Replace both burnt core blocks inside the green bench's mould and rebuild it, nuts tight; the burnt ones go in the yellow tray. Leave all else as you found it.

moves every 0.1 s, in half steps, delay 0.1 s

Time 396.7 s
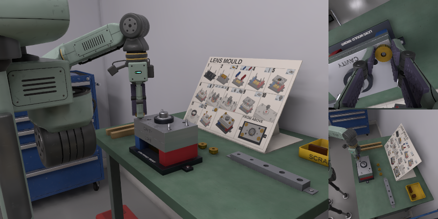C515 R477553450500600500495500600026e396527468

hold
hold
R500500500
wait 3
R500500500500500500510
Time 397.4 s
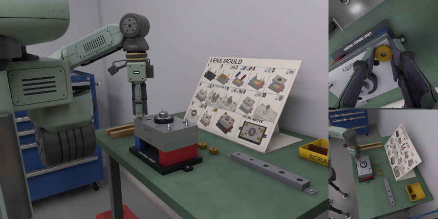C515 R477553450500600500498500600026e396528468

R500500500500500500508
hold
hold
R500500500500496500500
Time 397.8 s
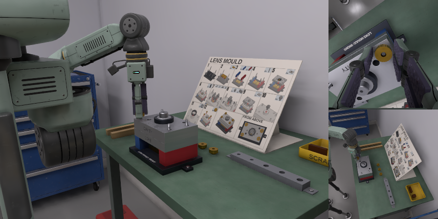C515 R477553450500600500498500600034e396528468

R500500500500460500500
R502500500500412500500e469442458
R500500500500384500500
R500500502500374500500e475446456
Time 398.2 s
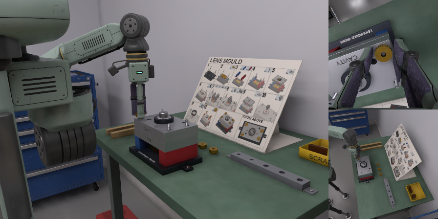C515 R477553450500600500458500591034e391518461

R500500502500376500500e488476479
R500500502502374500500e498494494
R500500500502378500500e498500498
R500500498500374500500e500504502
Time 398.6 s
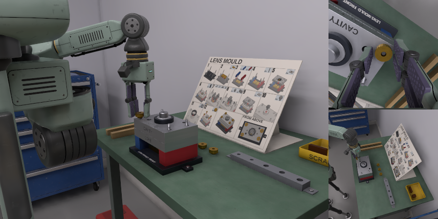C515 R477553450499600500403499524034e390515458

R500500500500374500500e500502502
R500500500500376500500e500502502
R500500500502374500500e500506504
R500500500502378500500e500502500
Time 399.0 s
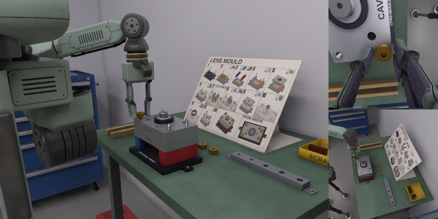C515 R477553450500600500421500438034e390515459

R500500500500376500500e500504502
R500498500500374500500e500498498
R500498500500376500500e500502502
R500500500500374500500e500498498
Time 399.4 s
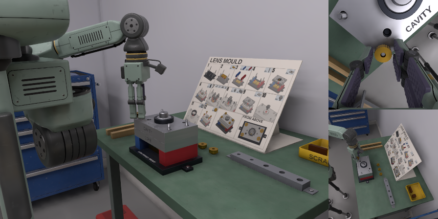C515 R477553450500600500498500400034e390515458

R500500500500374500500e500500500
R500500500500374502500e500496498
R500500500500376500500e502500500
R500500500502376500500e500498498
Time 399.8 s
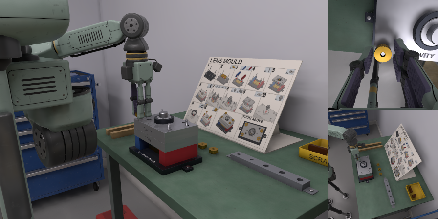C515 R477553450500600500578500437034e390515458

R500500500502376500500e500502502
R500500500500380500489e500498498
R500500500500416500500
R500500500500462500500e500492494
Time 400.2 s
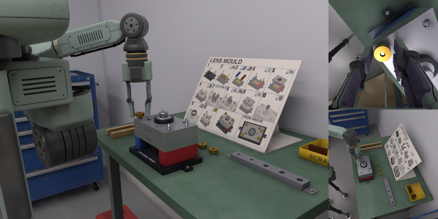C515 R477553450500600500598500518031e389514457

hold
R502500500500500500494
hold
R502500500500504500500
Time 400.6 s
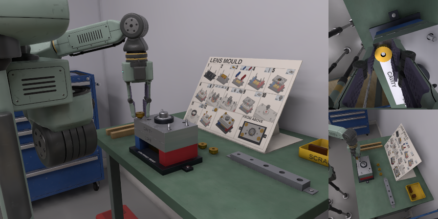C515 R477553450500600500596500526026e389514457

R502500500500542500500
R502500500498590500500e519548541
R502500500498620500500e519542535
R502500500498626500500e507516514
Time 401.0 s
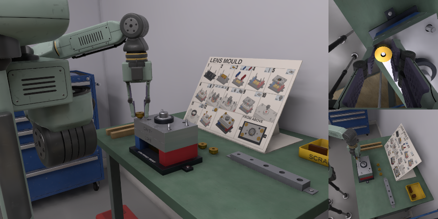C515 R477553450500600500599500486026e392520463

R502500500500626498500e502506504
R502500500500628498500e500502500
R502500500498626500500e502502502
R502500500498626500500e500498498
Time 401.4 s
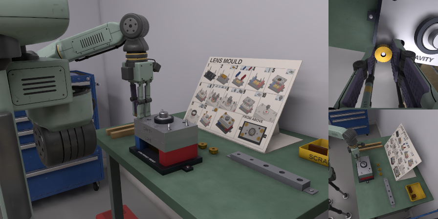C515 R477553450500600500551500414026e392521463

R502500500498628500500e500502502
R502500500498628498500e498500500
R502500500498626498500e500504502
R502500500498626500500e500500500
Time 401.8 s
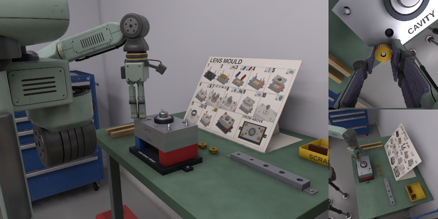C515 R477553450500600500464500407026e392521463

R502500500498626500500e502502502
R500500500498626500500e500500500
R500500500498624500500e502502502
R502500500500624500500e500496498
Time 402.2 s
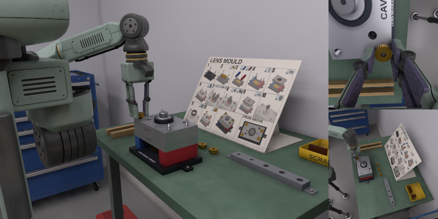C515 R477553450500600500404500471026e392522463

R502500500500624500500e502500502
R502500500500626500500e500498500
R502500500500624500500e502500502
R502500500500626500500e505508508
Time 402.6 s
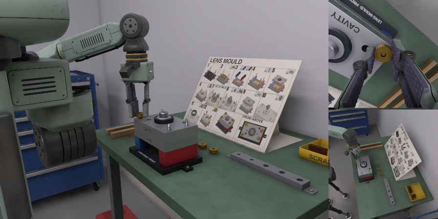C515 R477553450500600500418500557026e392521463

R502500500500626500500e509516513
R502500500500620500500e518532525
R502500500500584500500
R502500500500536500500
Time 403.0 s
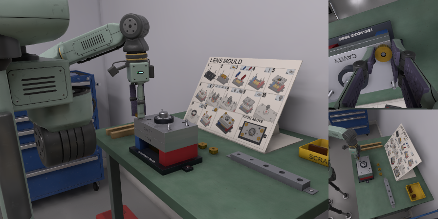C515 R477553450500600500490500599026e395527467

hold
hold
R502500500498500500510
R502500500500500500508
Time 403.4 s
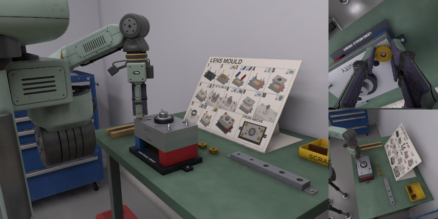C515 R477553450500600500498500600027e396528468

hold
hold
R500498500500480500500e489484489
R500500500500434500500
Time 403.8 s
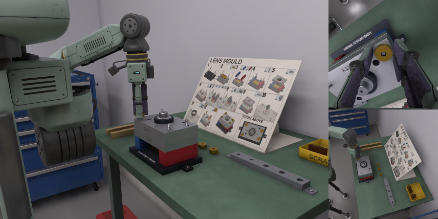C515 R477553450500600500493500600034e395527467

R498500500500396500500e464430444
R498500500500378500500e468436446
R500498500500374500500e484466471
R502498500500374498500e495492492
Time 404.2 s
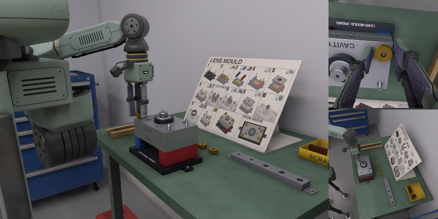C515 R477553450499600500423499563034e390515458

R500500502500376498500e498504500
R500500500500376500500e500506504
R500500500500374500500e502500500
R500500500502376500500e502502502
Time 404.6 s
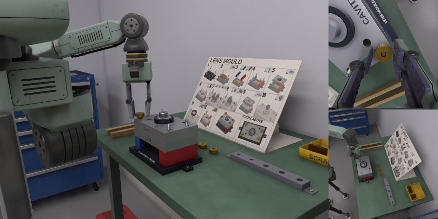C515 R477553450500600500402500480034e390516459

R498500500500374502500e500498500
R500500500500374500500e500502502
R500500500500374500500e500498498
R500502500500376500500e500502500
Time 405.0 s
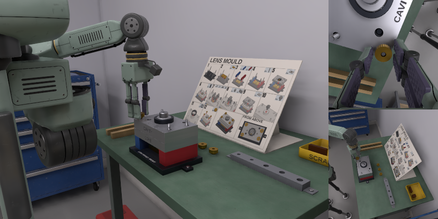C515 R477553450500600500456500410034e390516459

R500500500500376500500e500500500
R500500500500376500500e502504502
R500500500500378500500e502500500
R500500500500376502500e502498500
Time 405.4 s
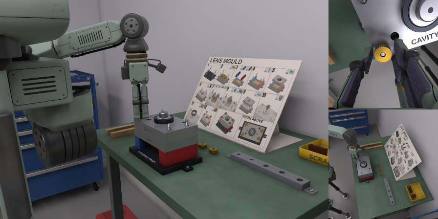C515 R477553450500600500543499410034e390516459

R500500500502376502500e502494498
R500500500502374500500e500500500
R500500500500376500500e498502500
R500500500500378500500e500500500
